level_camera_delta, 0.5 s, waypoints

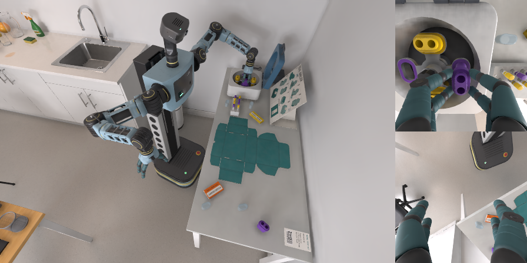R -220 822 436, 0 100 0, 75 0 66, 112, tips 19 -66 131, 19 66 131, -19 66 131, -19 -66 131. L 376 948 1255, 0 100 1, -25 1 -97, 24, tips 18 20 130, 19 -21 130, -19 -20 131, -19 20 131. Base. Camera 1094, -1 79 61, 100 1 0

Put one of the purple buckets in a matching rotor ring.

R500500500500500500500t500500500i500500500m500500500r500500500 L500536500500500500485t499484495i500528487m500526488r500474488
